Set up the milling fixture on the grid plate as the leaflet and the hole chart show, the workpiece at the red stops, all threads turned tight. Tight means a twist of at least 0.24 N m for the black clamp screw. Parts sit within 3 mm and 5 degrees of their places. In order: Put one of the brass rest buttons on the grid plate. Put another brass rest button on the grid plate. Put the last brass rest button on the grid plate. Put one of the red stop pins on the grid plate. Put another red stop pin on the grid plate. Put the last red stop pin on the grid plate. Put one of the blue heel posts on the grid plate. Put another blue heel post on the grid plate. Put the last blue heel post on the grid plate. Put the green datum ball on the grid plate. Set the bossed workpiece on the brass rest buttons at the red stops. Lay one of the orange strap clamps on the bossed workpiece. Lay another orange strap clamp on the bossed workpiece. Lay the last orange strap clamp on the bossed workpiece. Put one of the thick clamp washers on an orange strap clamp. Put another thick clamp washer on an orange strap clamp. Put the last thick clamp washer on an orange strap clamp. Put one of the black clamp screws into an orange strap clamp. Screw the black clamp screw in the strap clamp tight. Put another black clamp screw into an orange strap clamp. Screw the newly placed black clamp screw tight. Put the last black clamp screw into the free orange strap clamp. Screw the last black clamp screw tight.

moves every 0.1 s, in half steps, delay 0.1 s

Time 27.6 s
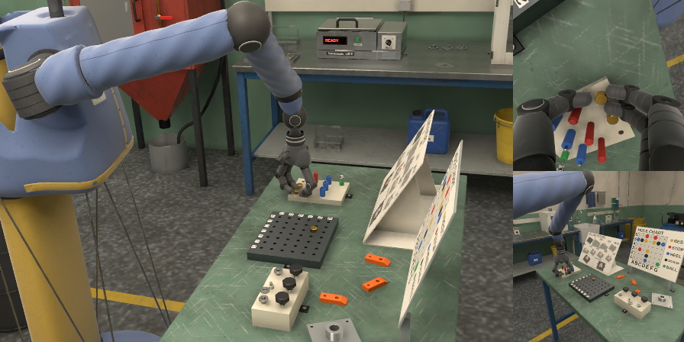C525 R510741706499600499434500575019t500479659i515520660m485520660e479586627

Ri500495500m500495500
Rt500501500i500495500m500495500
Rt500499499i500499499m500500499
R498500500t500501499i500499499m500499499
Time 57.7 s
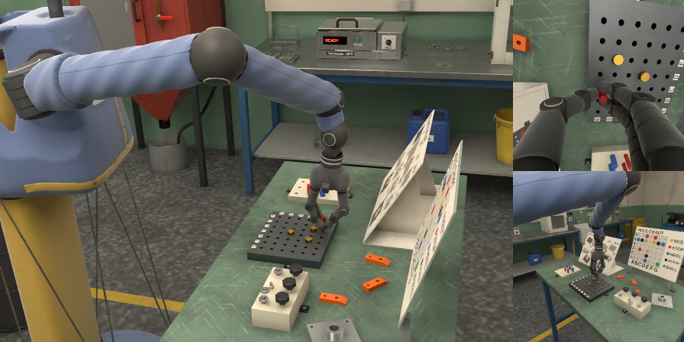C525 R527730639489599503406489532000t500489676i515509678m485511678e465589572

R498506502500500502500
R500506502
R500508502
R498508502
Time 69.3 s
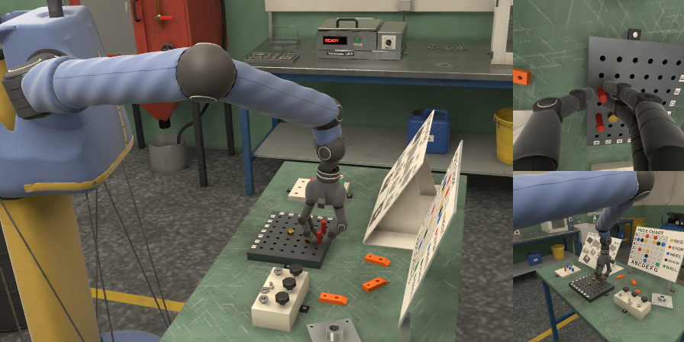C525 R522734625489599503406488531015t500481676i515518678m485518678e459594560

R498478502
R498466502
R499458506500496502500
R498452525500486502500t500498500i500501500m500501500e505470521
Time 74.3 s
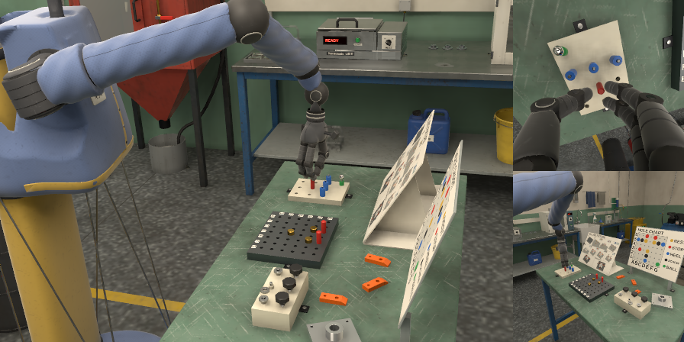C525 R524729715493599492438490422018t500479676i515519678m485519678e479585642

R498526500t500502499i500498499
R496514501t500502500i500498500e506526497
R496506501t500501500i500498500
R498502500t500503499i500497499m500498499
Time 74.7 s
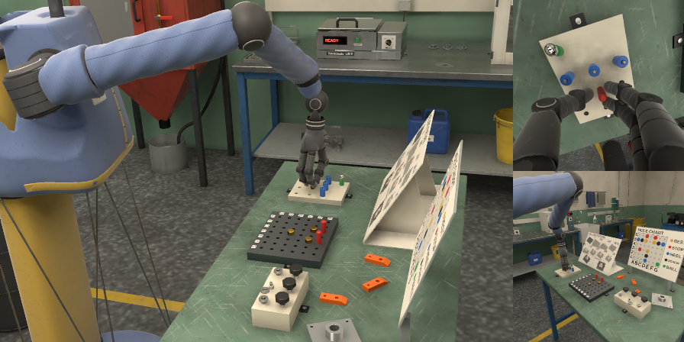C525 R524735716494599492438490422015t500481676i515518678m485517678e480590642

Rt500500501i500499500m500499500
Rt500502499i500498499m500497499
Rt500503501i500496501m500496501
hold
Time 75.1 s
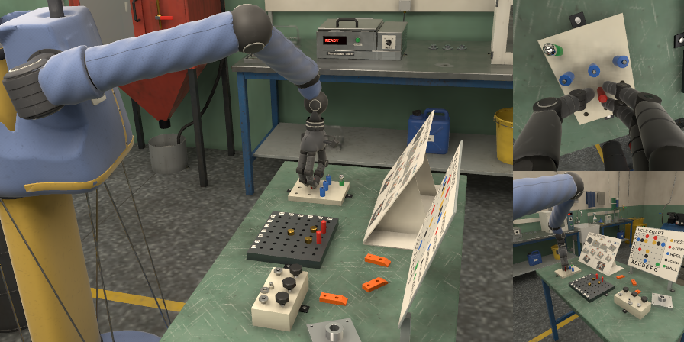C525 R524735715494599492438490422011t500483676i515515677m485515677e480591642

Rt500503501i500496501m500496501
Rt500504500i500494500m500495500
Rt500505500i500494500m500494500
Rt500501499i500498499m500498499
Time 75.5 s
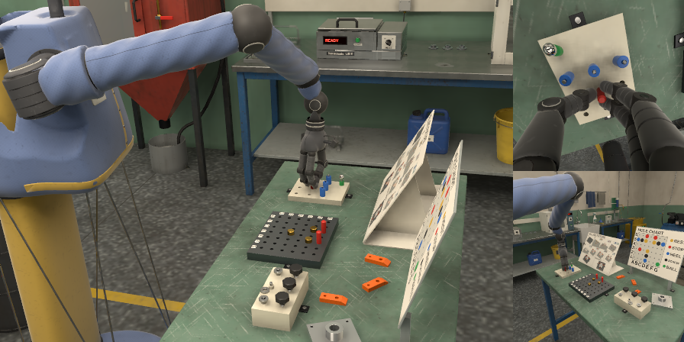C525 R524735715494599492438490422002t500487677i515510679m485511679e480591642

Rt500503498i500497498m500497498
Rt500504498m500497498
Ri500496498m500496498
hold
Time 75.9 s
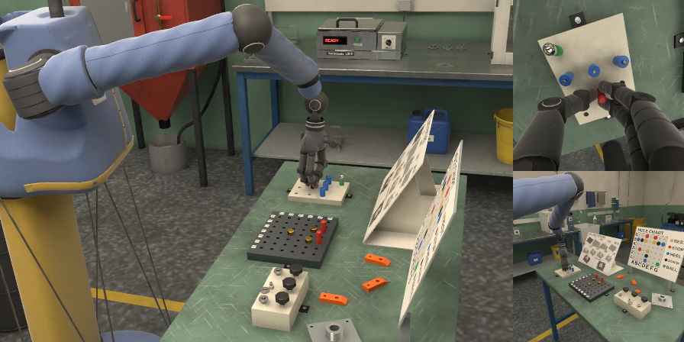C525 R524735715494599492438490422000t500487676i515509678m485510678e480591642

R498494500i500497499m500497499
R498486500
R498476500500498500500
R498470500
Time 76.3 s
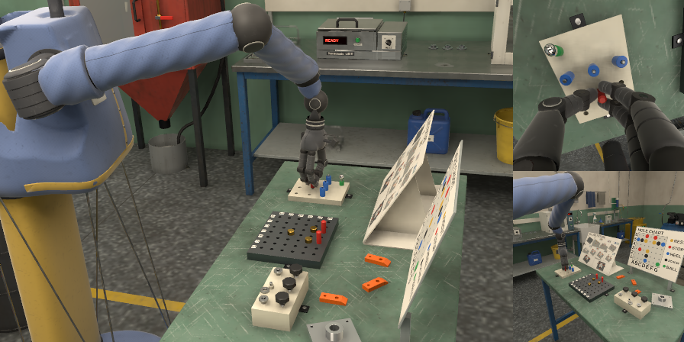C525 R524733715494599492438490422000t500488676i515508678m485509678e480589642

R497464496
R493454479
R485450458
R479464431
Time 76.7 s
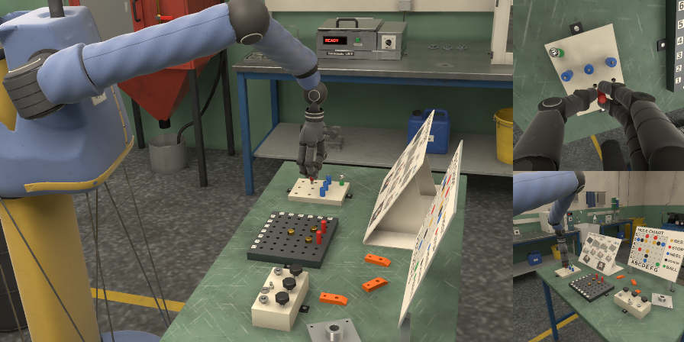C525 R523725712494599492438490422000t500488676i515508678m485509678e479584639

R473482409
R469494398502500502500
R469496398e485484405
R472498401e482484416
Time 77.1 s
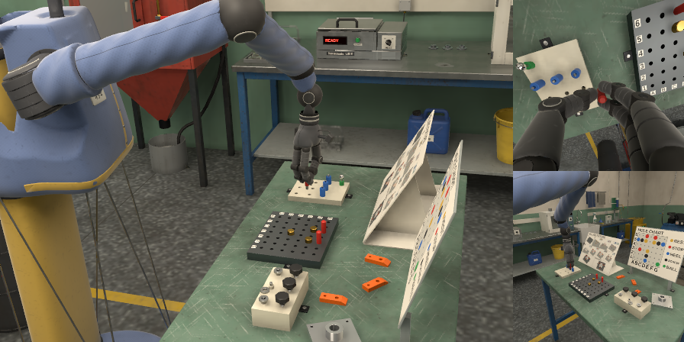C525 R517722689494600493438491422000t500488676i515508678m485509678e475577614

R470498404e480488416
R470498402e478492414
R470498404e473494411
R473504409e476522403
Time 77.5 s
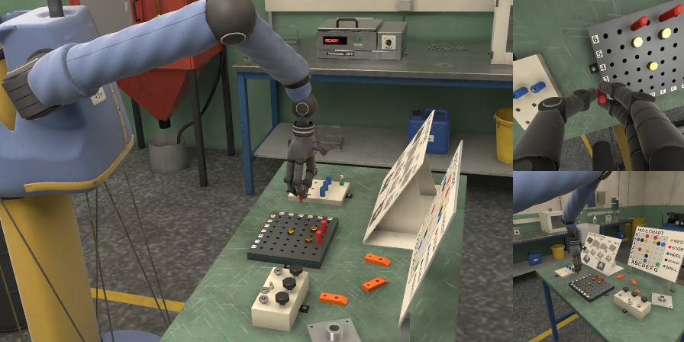C525 R512722670494600493438491422000t500488676i515508678m485509678e471574600

R477512423e482538414
R486522452
R493526483
R496516501
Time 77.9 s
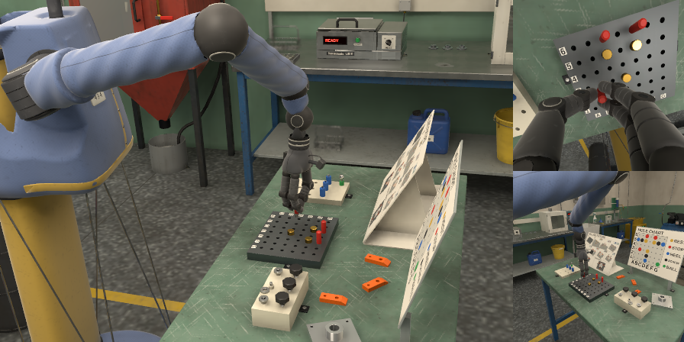C525 R508726655494600494438491422000t500488676i515508678m485509678e467579583

hold
R498496500
hold
hold
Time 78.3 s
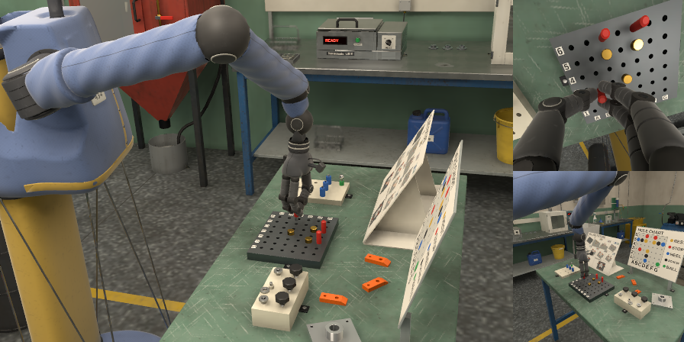C525 R508727655494600493438490422000t500488676i515508678m485509678e467580583

hold
R499496506
hold
hold
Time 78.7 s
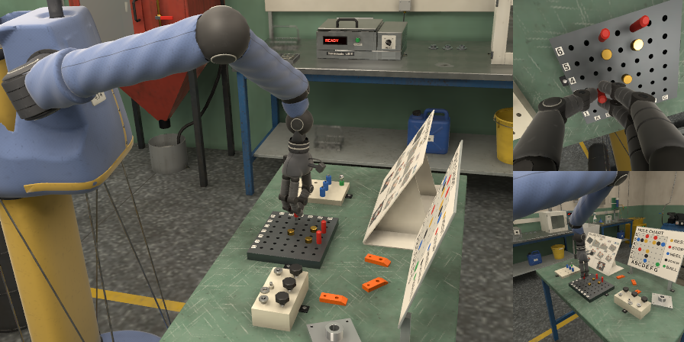C525 R508727656494600493438490422000t500488676i515508678m485509678e467580583

hold
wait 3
R498500502
R498504500
R498506498
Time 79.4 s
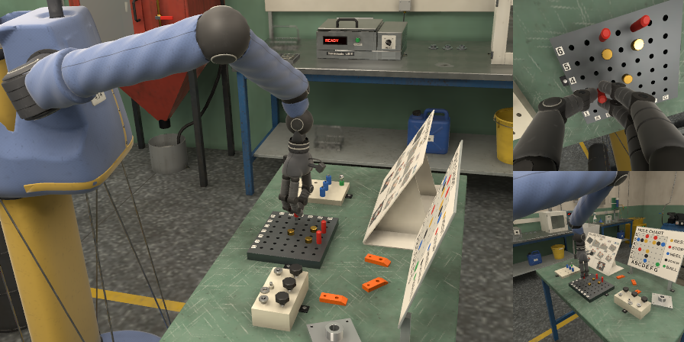C525 R508728656494600493438490422000t500488676i515508678m485509678e467580583

R498506498
R498506500502500500500
R498506500
R498506500
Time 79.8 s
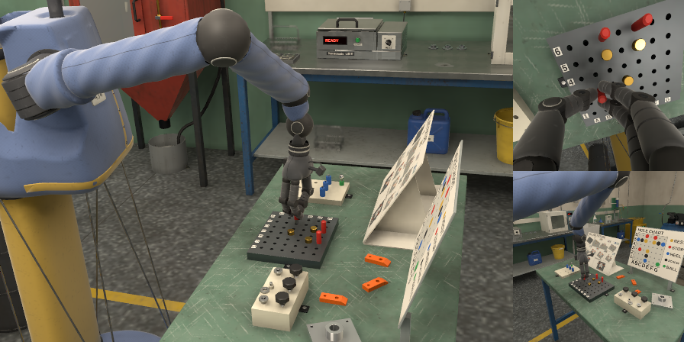C525 R508730655494600494438491422000t500488676i515508678m485509678e467582582

R498508502
R498508502
R496510503
R498498502
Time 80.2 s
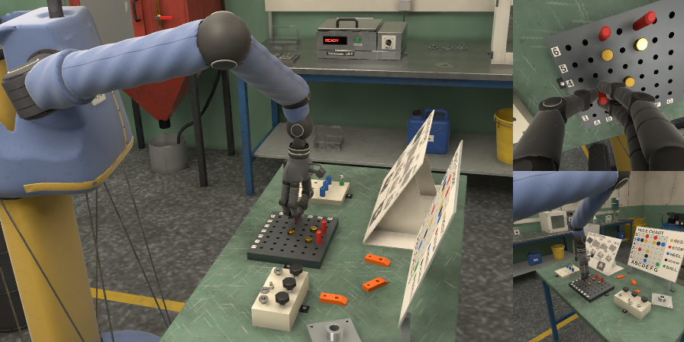C525 R508731655494600494438491422000t500489676i515508677m485508677e468583582

hold
hold
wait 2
R498496502
hold
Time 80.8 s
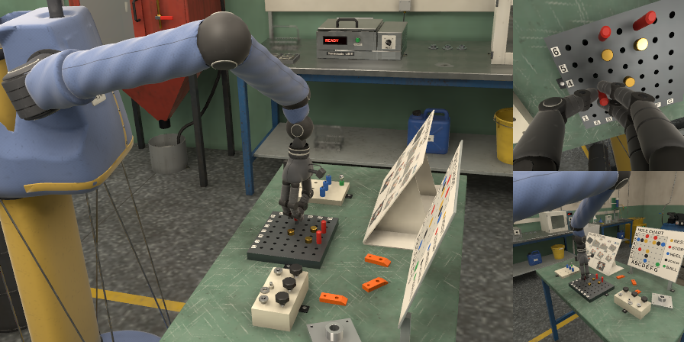C525 R508731655494600494438491422000t500489676i515507677m485508678e468583582

R498492502
R498488502
hold
R496494503
hold
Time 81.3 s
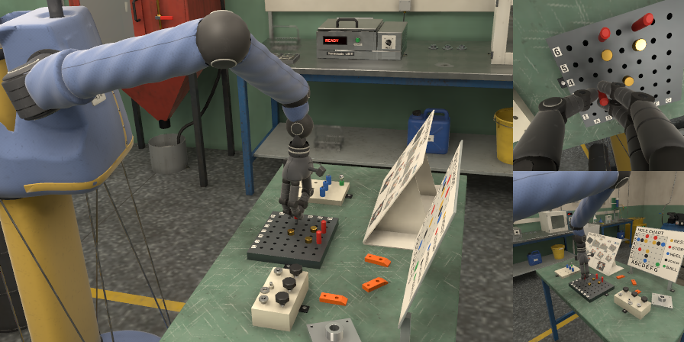C525 R508730655494600494438491422000t500489676i515507677m485508678e467582582

hold
R498498502
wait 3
R500500502
R500504502
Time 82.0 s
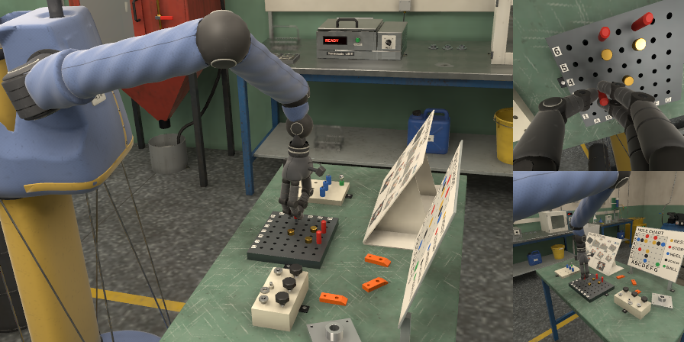C525 R508730655494600494438491422000t500489676i515507677m485508678e467582582

R500508502498500500500
R500508502
R499506504498500500500
R498496502500500500500
